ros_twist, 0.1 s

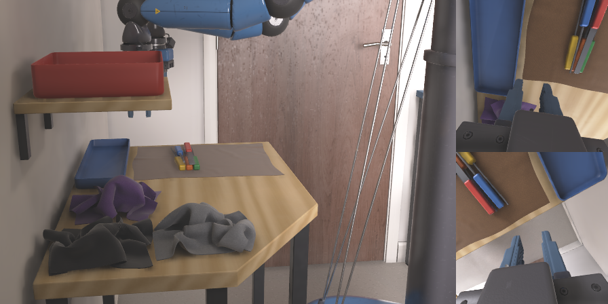R 630 -177 143, 0 0 -100, 94 -34 0, 30. L 668 60 147, 0 0 -100, -100 1 0, 28. Base. Camera 638 1354 402, -13 -96 -27, -99 13 0

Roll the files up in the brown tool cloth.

right_twist: {linear: {x: 0.069, y: 0.113, z: 0.005}, angular: {x: -0.01, y: 0.03, z: 0.62}}
right_gripper: {position: 0.030}
left_twist: {linear: {x: -0.003, y: 0.004, z: -0.002}, angular: {x: 0.00, y: 0.00, z: 0.00}}
left_gripper: {position: 0.028}
cmd_vel: {linear: {x: 0.000, y: 0.000}, angular: {z: 0.00}}
